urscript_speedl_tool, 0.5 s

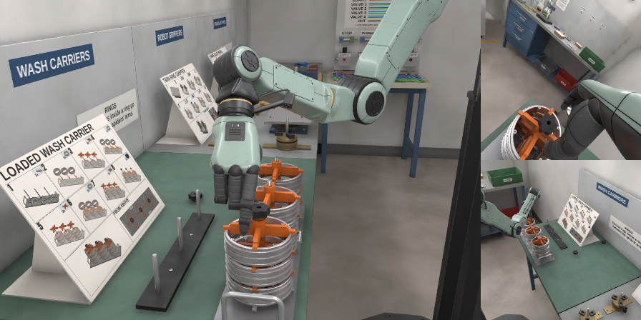R 2 350 687, 0 100 0, -7 0 -100, 55, tips 22 4 148, 19 103 150, 8 52 89, -13 48 79. Base. Camera 543, -1 35 94, 100 2 0

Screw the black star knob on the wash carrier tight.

speedl(in_tool([0.042, -0.032, -0.003, 0.01, 0.00, -0.57]), a=5)
rq_move(144)
set_thumb([-0.002, 0.002, 0.000])
set_index([0.000, 0.000, 0.000])
set_middle([0.000, 0.000, 0.000])
set_ring([0.000, 0.000, 0.000])
set_base([0.000, 0.000, 0.000])
